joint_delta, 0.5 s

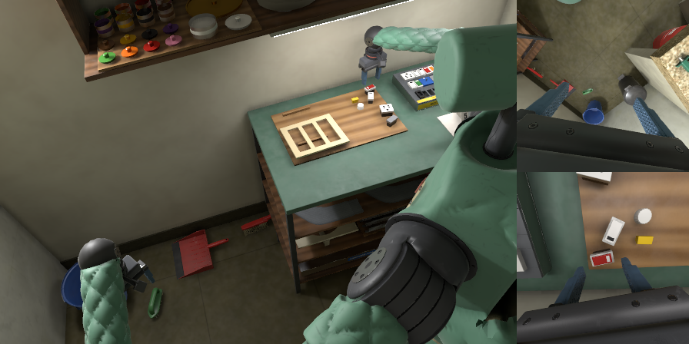R joints 36 68 -49 68 78 -74 17, 701 -817 908, 0 1 -100, 39 92 0, 62. L joints 28 68 -30 113 72 -97 32, 648 498 1095, 0 0 -100, 0 100 0, 110. Torso joints 885. Base. Camera 17 539 2076, 49 -43 -76, -76 -64 -12

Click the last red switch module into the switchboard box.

R487478498470487528495500 L500499500499500500500500 B500500500
